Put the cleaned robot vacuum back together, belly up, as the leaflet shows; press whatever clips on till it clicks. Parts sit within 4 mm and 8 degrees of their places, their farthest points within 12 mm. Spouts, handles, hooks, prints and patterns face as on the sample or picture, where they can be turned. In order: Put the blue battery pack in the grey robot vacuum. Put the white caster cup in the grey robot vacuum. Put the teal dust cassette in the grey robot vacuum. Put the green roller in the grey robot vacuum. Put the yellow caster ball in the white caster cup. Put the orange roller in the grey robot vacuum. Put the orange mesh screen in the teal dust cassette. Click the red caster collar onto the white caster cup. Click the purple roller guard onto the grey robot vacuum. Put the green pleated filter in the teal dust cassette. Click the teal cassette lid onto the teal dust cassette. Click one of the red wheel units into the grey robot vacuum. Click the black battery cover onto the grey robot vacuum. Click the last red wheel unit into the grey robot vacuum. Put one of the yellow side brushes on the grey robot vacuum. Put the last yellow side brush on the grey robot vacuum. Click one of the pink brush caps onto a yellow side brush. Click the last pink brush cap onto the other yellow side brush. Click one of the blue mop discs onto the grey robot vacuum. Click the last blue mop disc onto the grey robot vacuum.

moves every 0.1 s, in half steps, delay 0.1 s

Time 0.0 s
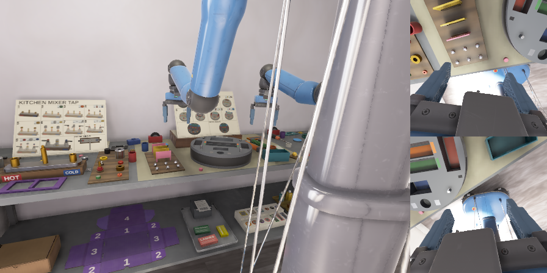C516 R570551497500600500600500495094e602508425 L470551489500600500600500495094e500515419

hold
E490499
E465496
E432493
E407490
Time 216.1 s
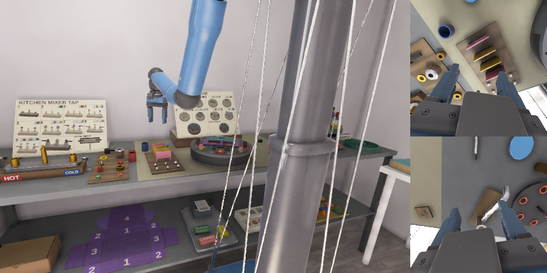C516 R658568581500600500574500567067e626511509 L442559521500600500595500470068e485518457

B533479500
B533479500
B532479501
B529481501
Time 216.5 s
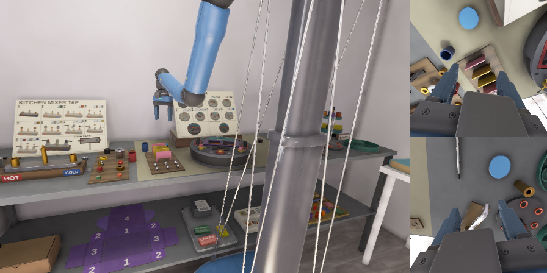C516 R662569598500600500574500567067e630511525 L446559538500600500595500470068e489518474

B526483500
B522485499
B517488500
B511493500
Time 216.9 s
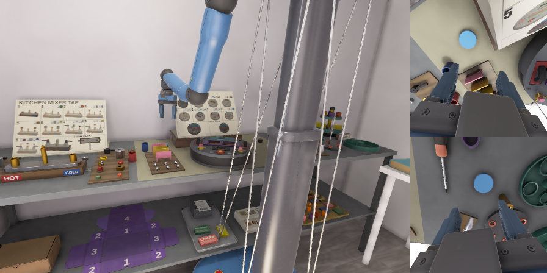C516 R666569613500600499574500567067e633511539 L449559553500600499595500470068e493518488

B506497500
hold
hold
hold
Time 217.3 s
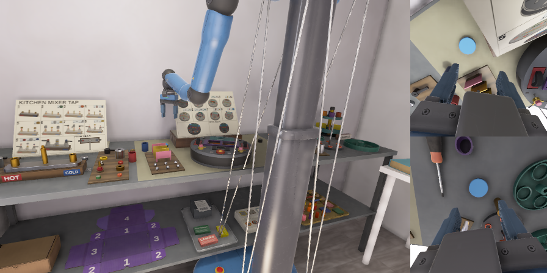C516 R666569616500600499574500567067e634511543 L450559556500600500595500470068e493518491

hold
hold
hold
R500506500e500506500 L500506500e500506500
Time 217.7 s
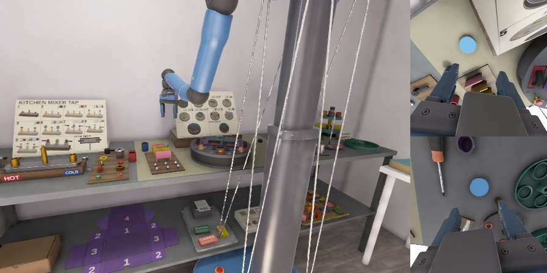C516 R666569616500600500574500567067e634511543 L450559555500600500595500470068e493518491

R498518499e500520500 L499520497e500520500
R499530497e500532500 L499532497e500532500
R501530498e500534500 L500530500e500532500
R502518501e500520500 L500516500e499520502
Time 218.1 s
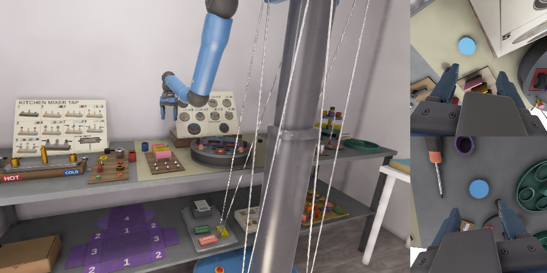C516 R666573616500600500574500567067e634515543 L450563555500600500595500470068e493522491

hold
L500500500
hold
hold
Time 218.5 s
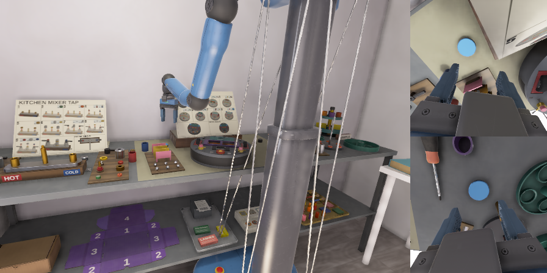C516 R666575616500600500574500567067e634518543 L450565556500600500595500470068e493524491

R498504499 L497504501
R501526498 L482522504
R503552497 L463542508
R503568497 L459564508
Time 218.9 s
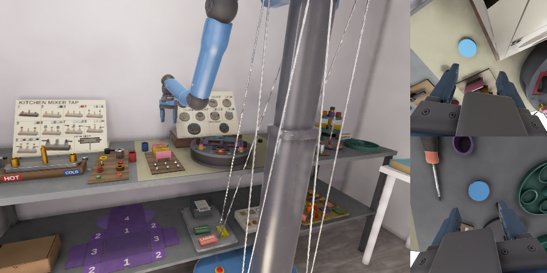C516 R666578616500600500574500567067e634518543 L448567556500600500595500470068e493524492

R503574499 L463578508
R503564499 L477586504
R503548499 L489584502
R501526498 L498574499
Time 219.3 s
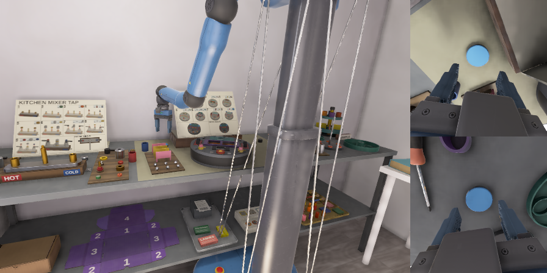C516 R667594615500600499574500567067e635516545 L440586558501600499595499470068e488522495

R501508498 L501556498
L500528500
L500508500
L500500500
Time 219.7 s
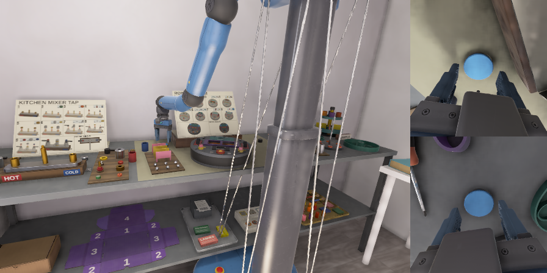C516 R667596615500600500574500567067e635516545 L440596558500600500595500470068e488521496

hold
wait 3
L499498497
hold
hold
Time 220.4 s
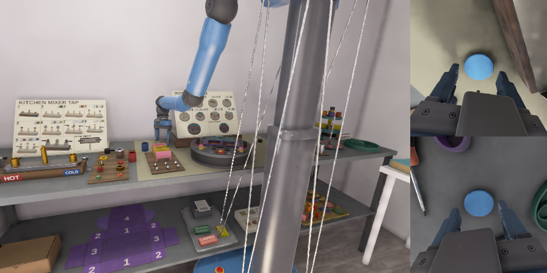C516 R667596615500600500574500567067e635516545 L440596557500600500595500470068e488521495

hold
R502514501502500501500 L501514503
R501528503 L503528503
R499530502 L503530503502502501500
R499524502 L502526501
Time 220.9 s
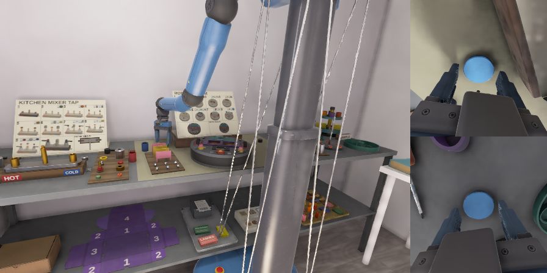C516 R667599615500600500574500567067e636515546 L440599558500600500595500470068e487521496

R500514500 L500516500
hold
hold
R499500497500500500479 L501498498500500500478
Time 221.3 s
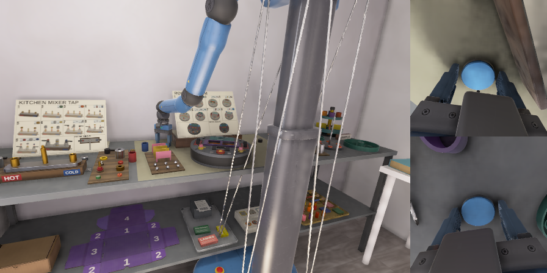C516 R667603616500600500574500567067e636514548 L441603558500600500595500469068e487520497

hold
R500500500
hold
hold
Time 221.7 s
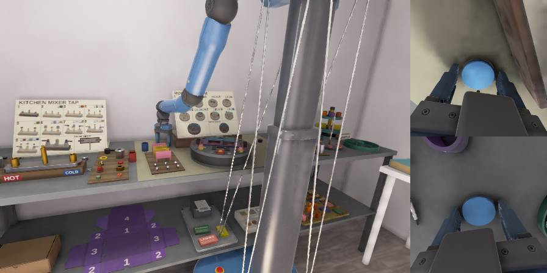C516 R667603615500600500574500567067e636514548 L441603558500600500595500469063e487521497

hold
hold
hold
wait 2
R500466500 L500468500
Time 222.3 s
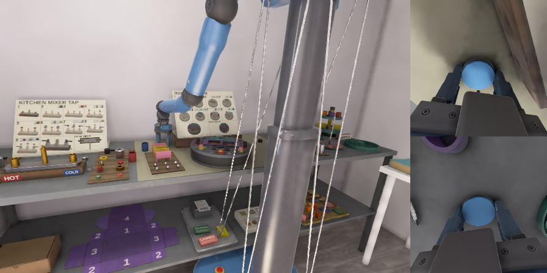C516 R667603615500600500574500567056e636514548 L441603558500600500595500469057e487521497

R500430500 L500434500
R501406498 L498412499
R496398494 L501404498500496500500
R475406482500498500500 L507412492498484499500
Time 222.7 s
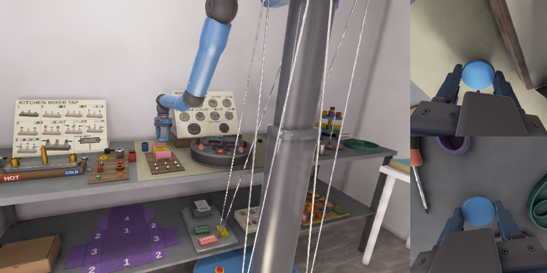C516 R667587615500600501574499567056e634518542 L440588558499600501595501469057e489522494

R450424469500494500500 L516426486499472497500
R427456455497494501500 L525436477501466498500
R413484447497494501500 L535446468500466500500
R407498441499494502500 L544458461498466499500
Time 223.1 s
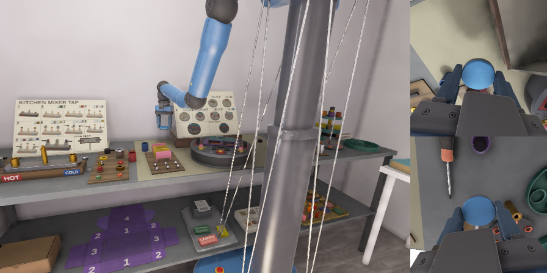C516 R658574609500600501572499569056e628523535 L444574555500600501599500487057e491524491

R407500441499494502500 L551466459499464497500
R407500441499494502500 L560474464502464501500
R408500443500494500500 L565484474506466502500
R408502443500494500500 L569494487504466501500
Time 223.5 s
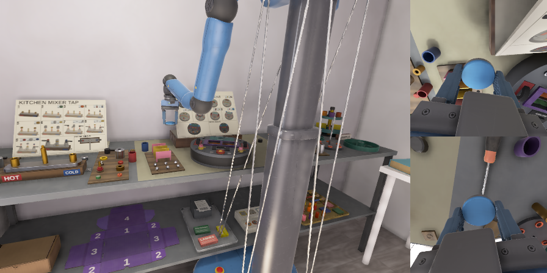C516 R635574595500600501569499573056e617530516 L456565546499600502599501517057e501529480

R408502443499494502500 L570504495501466498500
R407502441497494501500 L571512502499466497500
R406500443497494501500 L571516509498464495500
R408500443499494502500 L571518511498464495500
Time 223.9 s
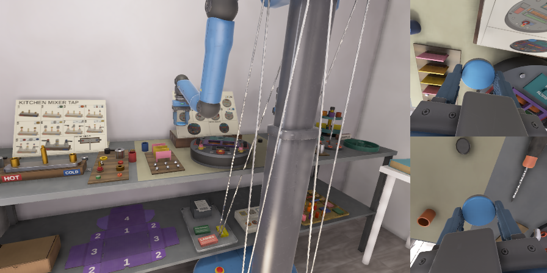C516 R617574584501600501566499576056e614531506 L470566545498600502592501539057e506530476

R408500443499494502500 L571518511497466497500
R408500443499494502500 L572518511498466499500
R408500443499494502500 L571518511500464500500
R408502443499494502500 L569520510501464498500
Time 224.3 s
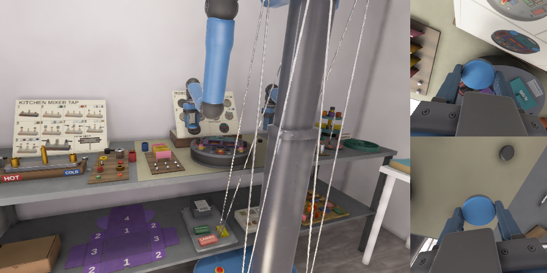C516 R597574572501600500562499578056e615531495 L486570548500600500579500562057e509530474

R406502443499494502500 L566524511501464498500
R406500443499494502500 L548536509501468498500
R406500443499494502500 L528544504501472498500
R405500444499494502500 L513530500501484498500
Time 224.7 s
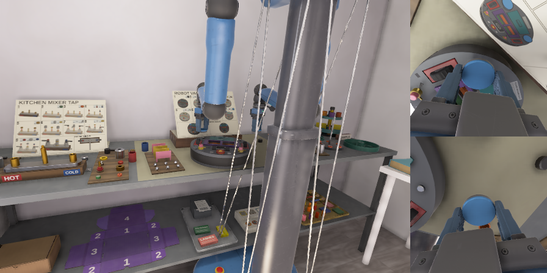C516 R577574559501600501559499581056e618531493 L499576550500600500560500580057e511531472

R409500446499494502500
R421500452 L500500500500500500500
R439500463497496501500
R465500479
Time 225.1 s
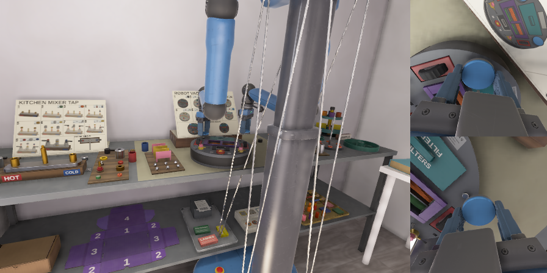C516 R557574546500600501555499583056e617531497 L501580550500600500554500584057e511531472

hold
R498500499
hold
L500500500
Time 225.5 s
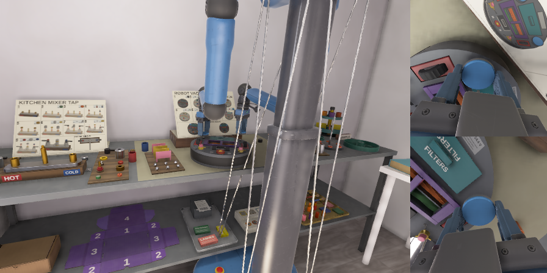C516 R554574545500600500554500584056e616531498 L501580550500600500554500584057e511531472

L501510498
L501520498
L501524498
L501520498
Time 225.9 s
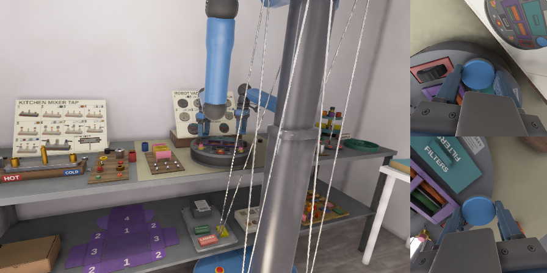C516 R554574545500600500554500584056e616531498 L501582550500600500554500584057e512531471

L500512500
R500500500
hold
hold
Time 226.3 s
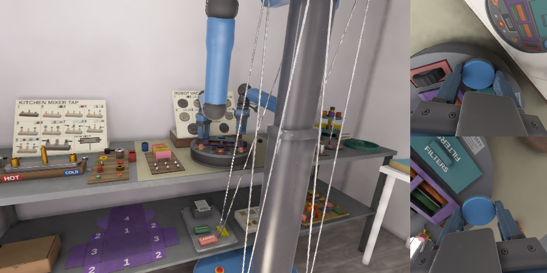C516 R554574545500600500554500584056e616531498 L501585550500600500554500584057e512531471

L500514500
L500524500
L501524498
L501522498
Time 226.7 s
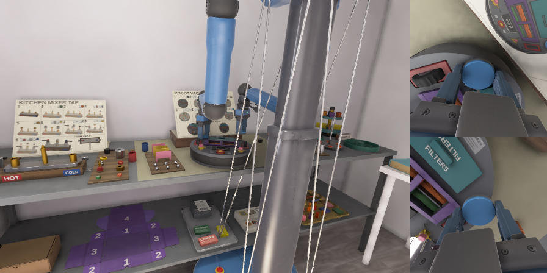C516 R554574544500600500554500584056e616531498 L501585550500600500554500584057e512531471

L501510498500500500500
L501496498
L501494498
hold
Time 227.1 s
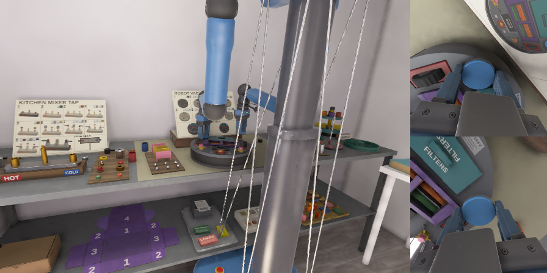C516 R554574545500600500554500584056e616531498 L501585550500600500554500584057e512531470

hold
hold
L500496500500500500510
L502498501500500500507
hold
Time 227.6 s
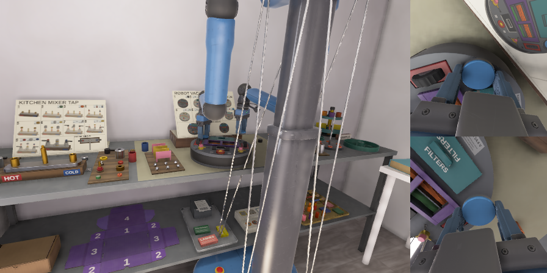C516 R554574545500600500554500584056e616531498 L501585550500600500554500584057e512531471

L500500500
hold
hold
hold
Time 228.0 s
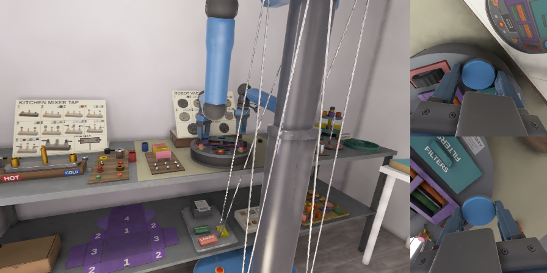C516 R554574545500600500554500584056e616531498 L501585550500600500554500584064e512531471

hold
R499512502 L501480498
R501526503503500499500 L501460498
R502528501 L500454500
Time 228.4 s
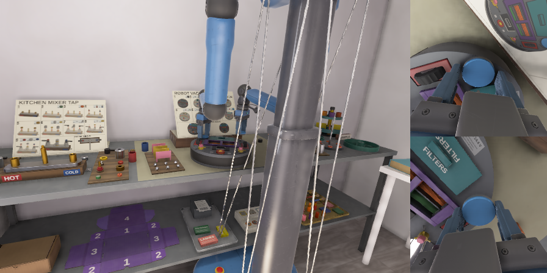C516 R554576545500600500554500584056e616531498 L501582550500600500554500584064e512531471

R500524500 L500458500
R500514500 L500474500
hold
hold
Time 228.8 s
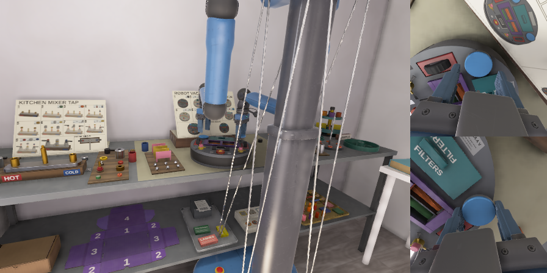C516 R554580545500600501554499584056e617531497 L501575550500600500554500584064e512531472

hold
hold
R501510498499500502500
R501520498
R501524498
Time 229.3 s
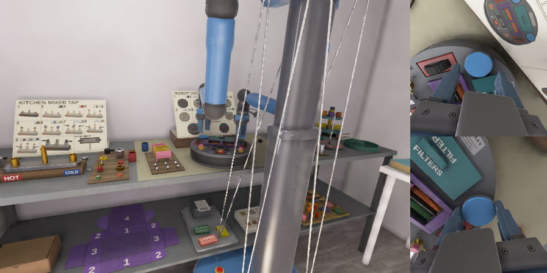C516 R554582545500600500554500584056e617531497 L501575550500600500554500584064e512531472

R500520500
R500512500
hold
hold
